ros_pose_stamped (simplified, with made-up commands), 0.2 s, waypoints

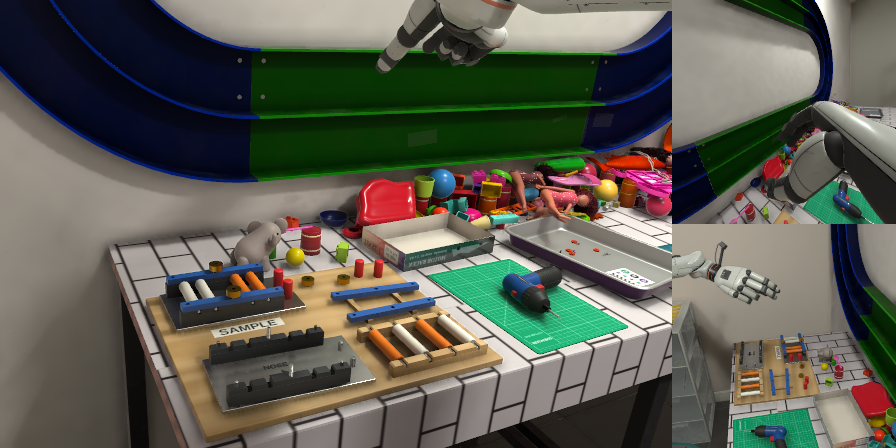R 659 31 448, 78 -9 -61, 16 -93 34, 75, tips 22 17 177, 33 114 178, 9 113 178, -14 57 94, -30 55 85. Camera -23 685 539, 73 -58 -37, -60 -80 7
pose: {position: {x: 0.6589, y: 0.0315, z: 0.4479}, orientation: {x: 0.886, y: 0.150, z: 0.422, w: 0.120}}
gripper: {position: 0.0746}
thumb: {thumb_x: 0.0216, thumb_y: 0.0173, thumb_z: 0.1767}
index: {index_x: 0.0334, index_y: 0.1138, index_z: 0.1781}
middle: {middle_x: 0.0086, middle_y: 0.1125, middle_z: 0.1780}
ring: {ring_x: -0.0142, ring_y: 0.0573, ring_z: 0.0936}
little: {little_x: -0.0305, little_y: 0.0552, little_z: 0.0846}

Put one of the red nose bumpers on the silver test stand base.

pose: {position: {x: 0.6791, y: 0.0127, z: 0.4393}, orientation: {x: 0.898, y: 0.208, z: 0.370, w: 0.110}}
gripper: {position: 0.0558}
thumb: {thumb_x: 0.0216, thumb_y: 0.0273, thumb_z: 0.1767}
index: {index_x: 0.0334, index_y: 0.1018, index_z: 0.1781}
middle: {middle_x: 0.0086, middle_y: 0.1005, middle_z: 0.1780}
ring: {ring_x: -0.0143, ring_y: 0.0574, ring_z: 0.0936}
little: {little_x: -0.0297, little_y: 0.0546, little_z: 0.0848}
